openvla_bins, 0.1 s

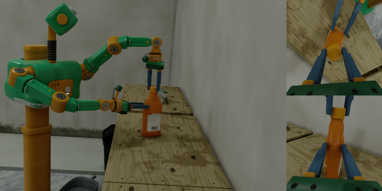R 2 50 1781, 82 3 57, 55 22 -81, 38. L 51 -36 1788, -5 97 23, -84 -16 51, 39. Camera 1446, 6 -97 -22

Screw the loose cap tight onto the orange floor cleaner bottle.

128 128 128 128 128 128 103 128 128 128 128 128 128 106
